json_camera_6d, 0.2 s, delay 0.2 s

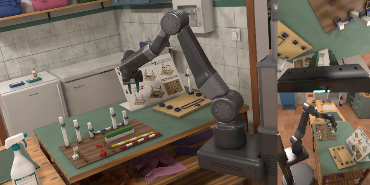R -26 -11 1934, 9 72 68, -98 19 -7, 31. Base. Camera 763, -16 -94 -30
{"arm": {"position": [-0.026, -0.011, 1.934], "rotation": [0.186, 0.662, -0.726, -0.978, 0.193, -0.074], "gripper": 0.031}, "base": [0.000, 0.000, 0.000]}

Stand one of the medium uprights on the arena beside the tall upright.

{"arm": {"position": [-0.103, 0.026, 1.873], "rotation": [0.396, 0.609, -0.687, -0.918, 0.257, -0.301], "gripper": 0.031}, "base": [0.000, 0.000, 0.000]}
